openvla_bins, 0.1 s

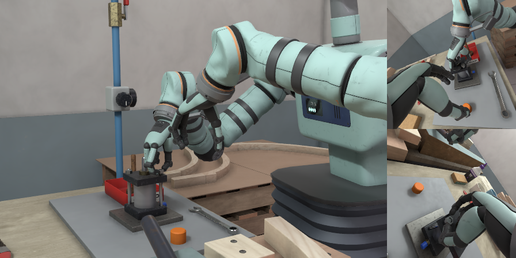R -73 96 915, 1 99 15, -53 14 -84, 12, tips 14 21 90, 17 54 91, 5 37 58. L 12 27 788, 13 92 37, 86 8 -51, 60, tips 12 -3 104, 20 -76 105, 5 -75 105. Base. Camera 346, 0 -99 -15

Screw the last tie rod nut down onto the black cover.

128 128 128 128 128 128 35 128 130 128 128 128 128 128 128 128 128 128 128 128 128 128 190 128 128 128 128 128 128 128 128 128 128 128 128
